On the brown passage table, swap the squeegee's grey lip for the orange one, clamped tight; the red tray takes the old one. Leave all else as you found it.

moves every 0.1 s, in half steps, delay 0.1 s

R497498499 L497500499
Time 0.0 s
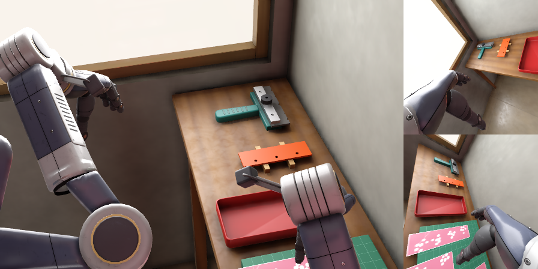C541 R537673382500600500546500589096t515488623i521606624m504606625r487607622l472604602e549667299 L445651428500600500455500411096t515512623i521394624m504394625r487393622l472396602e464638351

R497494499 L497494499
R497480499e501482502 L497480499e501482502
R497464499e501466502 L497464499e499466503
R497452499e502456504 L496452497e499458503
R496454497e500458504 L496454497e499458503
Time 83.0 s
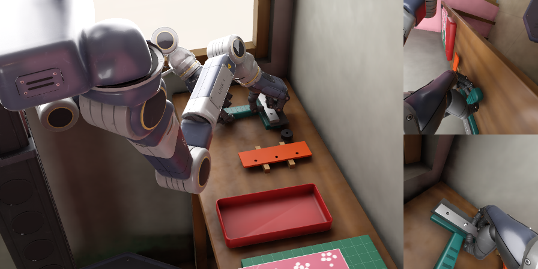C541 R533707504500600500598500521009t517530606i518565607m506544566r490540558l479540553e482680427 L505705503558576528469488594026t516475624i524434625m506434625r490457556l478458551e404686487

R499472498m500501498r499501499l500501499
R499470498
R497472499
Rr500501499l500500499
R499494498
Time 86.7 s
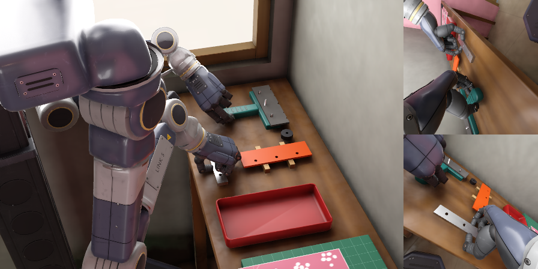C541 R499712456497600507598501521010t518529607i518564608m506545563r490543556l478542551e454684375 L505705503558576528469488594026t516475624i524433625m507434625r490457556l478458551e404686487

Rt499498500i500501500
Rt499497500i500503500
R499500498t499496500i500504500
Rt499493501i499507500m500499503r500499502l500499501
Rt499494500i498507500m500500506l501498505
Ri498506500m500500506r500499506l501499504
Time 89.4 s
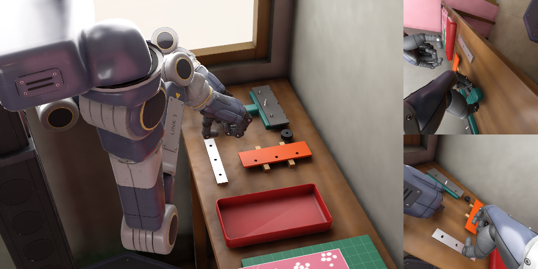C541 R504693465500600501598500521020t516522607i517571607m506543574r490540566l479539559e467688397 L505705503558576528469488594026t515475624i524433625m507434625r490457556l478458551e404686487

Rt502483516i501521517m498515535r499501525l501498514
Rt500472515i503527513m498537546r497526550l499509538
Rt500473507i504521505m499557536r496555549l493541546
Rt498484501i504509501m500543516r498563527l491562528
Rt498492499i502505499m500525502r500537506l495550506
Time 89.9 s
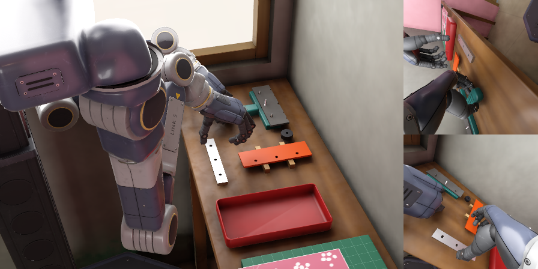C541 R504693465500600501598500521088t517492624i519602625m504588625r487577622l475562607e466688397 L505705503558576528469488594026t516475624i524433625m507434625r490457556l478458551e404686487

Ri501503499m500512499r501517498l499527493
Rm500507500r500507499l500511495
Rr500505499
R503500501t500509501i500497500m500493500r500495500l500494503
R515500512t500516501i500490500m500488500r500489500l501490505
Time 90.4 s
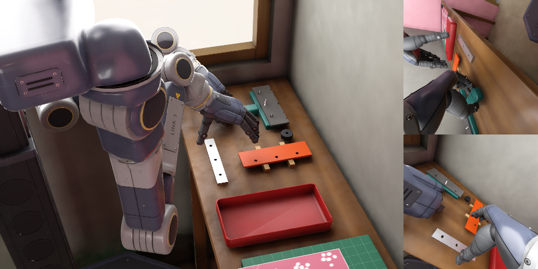C541 R505693465500600501598500521096t515488623i521602625m504606625r487606622l472603603e466688397 L505705503558576528469488594026t515475624i524434625m507434625r490457556l478458551e404686487

R529502526502500504500t500515501m500488500r500489500l501490504
R548502541504500504500t500513500i501494498m500488500r500489500l500490503
R563504553505500506500t500506500i501492499m500488500r500489500l500492501
R569504561506500508500t500507500i500490500m500489500r500489500l500494501
R569504566508500507500i500494500m500495500r500496500e532486558
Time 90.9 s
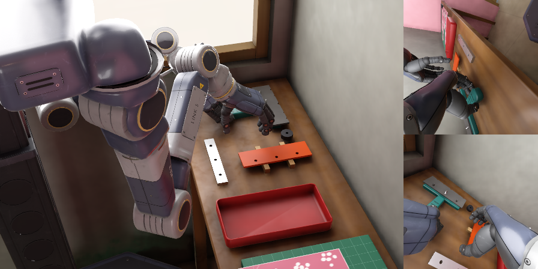C541 R515694474496600503598503521066t515507624i521589625m504588625r487589622l473587609e472687406 L505705503558576528469488594026t515475624i524434625m507434625r490457556l478458551e404686487

R564506569508500507500t500502500i500499500m499500500r500496500l500499500
R555508573509500509500t500507500i500497500m500499500
R547506575511500508500t500499500i500499500m500499500
R539506572511500508500t500506500i500496500m500497500
R526506556508502507500t500498500i500499500m500499500
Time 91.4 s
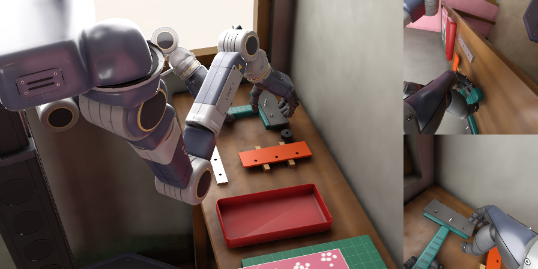C541 R532696495487599510597510522053t515514624i521582625m504582625r487582622l473584609e482681422 L505705503558576528469488594026t515475624i524434625m507434625r490457556l478458551e404686487

R514504537506502504500
R505500518i500501500
hold
hold
hold
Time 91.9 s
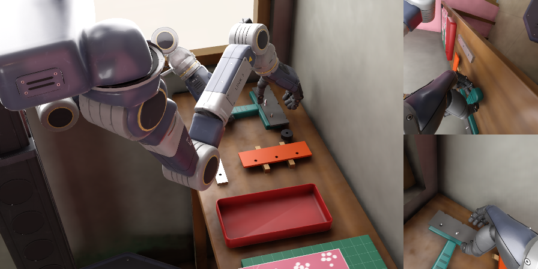C541 R536697504484598514597513522054t515512624i521581625m504581625r487582622l473584609e486678428 L505705503558576528469488594026t515475624i524434625m507434625r490457556l478458551e404686487

hold
Rl499495501
Rl499493501
Rl499493501
Rl499493501
Rl500494500
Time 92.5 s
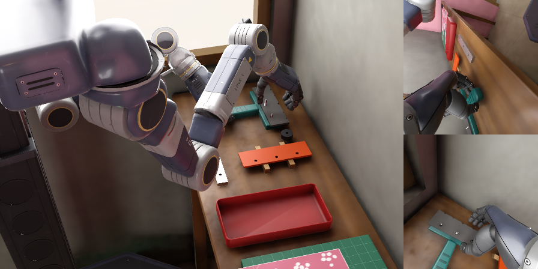C541 R536697504484598514597513522054t515512624i521581625m504581625r487582622l471577610e485678428 L505705503558576528469488594026t515475624i524434625m507434625r490457556l478458551e404686487

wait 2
Rl500498500
hold
Rl501498499
hold
Rl501499499
R499502498l500498500
R499514498
R498526496501500502500l500499500
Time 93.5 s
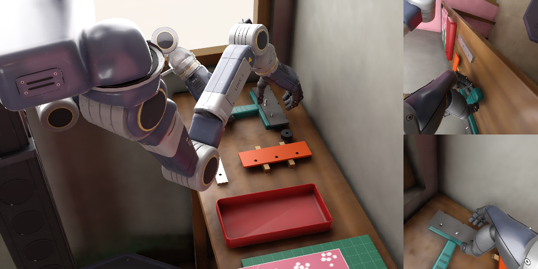C541 R536697504484598514597513522054t515512624i521581625m504581625r487582622l472569609e485678428 L505705503558576528469488594026t515475624i524434625m507434625r490457556l478458551e404686487

R498526496
R501520497
R499518498
R499516498
R499510498
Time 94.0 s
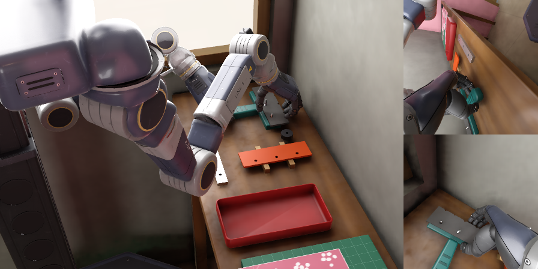C541 R536704504483597514597514522054t515512624i521581625m504581625r487582622l472567609e484679426 L505705503558576528469488594026t515475624i524434625m507434625r490457556l478458551e404686487

hold
Rl500502500
hold
Rl499503500
Rl499504501
Rl499503501
Rl498501501
Rt501509500i500494500m500495500
Rt501512500i500496501m500496501
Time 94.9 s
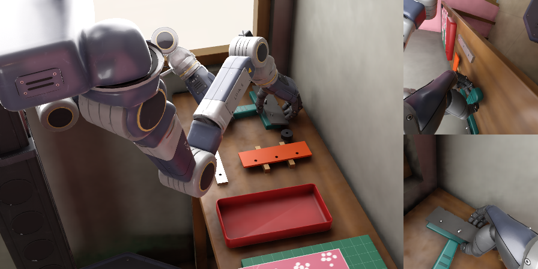C541 R536704504484598514597513522054t515512624i521581625m504581625r487582622l473568610e484680425 L505705503558576528469488594026t515475624i524434625m507434625r490457556l478458551e404686487

Rt501511500i500496501m500496501l499501500 Lt503466486
Rt501513499i500495500m500495500
Rt501514499i501493500m500494500
Rt501514499m500494499l498500500
hold
Rt500515498
Rt500516498
Rl499501501
Rt499517498
Rt499517497
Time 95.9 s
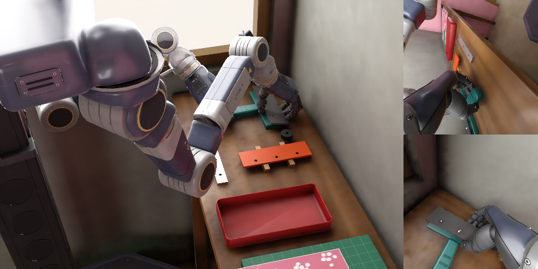C541 R536704504484598514597513522044t516517626i522577627m504576627r487582622l472569610e484679425 L505705503559576528469488594026t516475624i524433625m507434626r490457556l478458551e404686487

Rt499518497i499494499l499500500
hold
R498504496502500499500
R496502497503500496500
R496502497502500495500
R496502497502500495500t498509498
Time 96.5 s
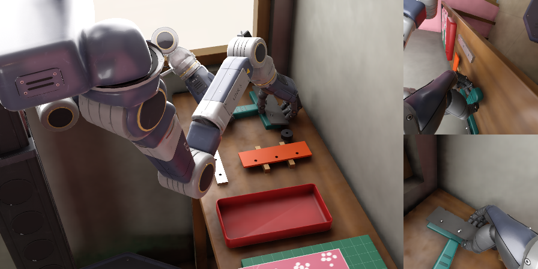C541 R536704504486598515597511522044t515518626i521577627m504577627r487582622l472569610e484680425 L505705503558576528469488595026t516475624i524433625m507434626r490457556l478458551e404686487

R498502496502500495500t498511497l499500500
R498500496502500495500t498512497
R496500497502500495500t498517497
R496500497501500493500t498518496
R496498497501500493500
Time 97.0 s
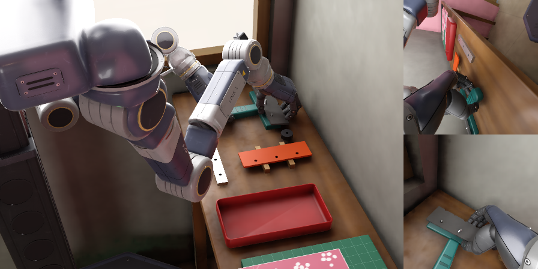C541 R536704504490598516597506521045t515517625i521577626m504577627r487582622l471569610e482681423 L505705503558576528469488595026t516475624i524433625m507434626r490457556l478458551e404686487

R496498497503500492500t498518496
R497496499503500492500t498518496l499501500
R499494498501500493500t497518496
R499492498503500492500
R498490496503498492500t498518496
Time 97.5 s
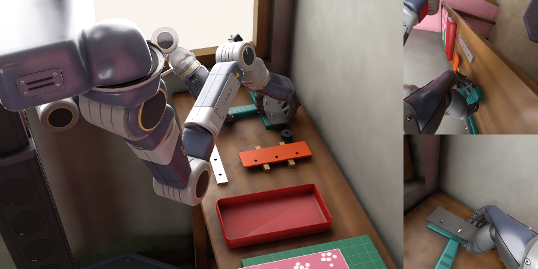C541 R536703504497598517598499521045t515518625i521577626m504577627r487582622l470570610e481682422 L505705503559576528469488595026t516475624i524433625m507433626r490457556l478458551e404686487

R496484497502498495500
R497478499501500497500
R500470500501500497500
R499470498t501516497m500492498
R498482496
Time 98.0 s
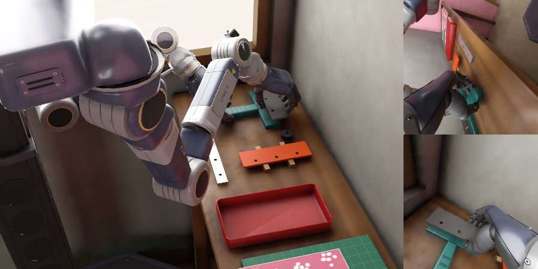C541 R536698504501598519598495521043t512520624i521578626m504578627r487582622l470570610e481682422 L505705503558576528469488594026t516475624i524433625m507434626r490457556l478458551e404686487

R499492498
Rt502516497
hold
hold
R497488490500496500500
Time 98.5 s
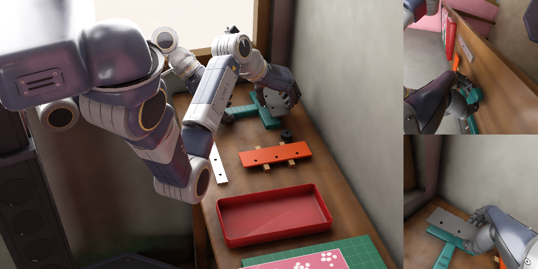C541 R536697504501598519598495521043t513520624i521578626m503578627r487582622l470570610e481681422 L505705503558576528469488595026t516475624i524433625m507434626r490457556l478458551e404686487

R497476477500488500500
R498482447500474500500
R496496417501458502500
R494502400499450503500
R494502395498448501500
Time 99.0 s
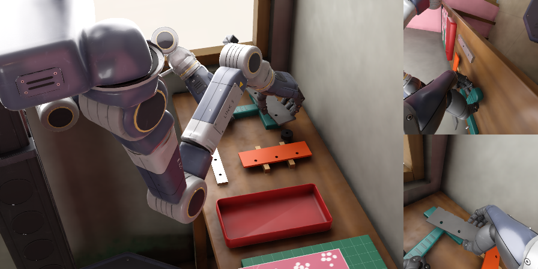C541 R535694490495598518589496545043t513520624i521578626m503578627r487582622l470570610e479685414 L505705503559576528469489595026t516475624i524433625m507434626r490457556l478458551e404686487

R495502397500446500500
R493502398499446503500
R493502398499446503500
R493502398498446501500
R493502398498446501500
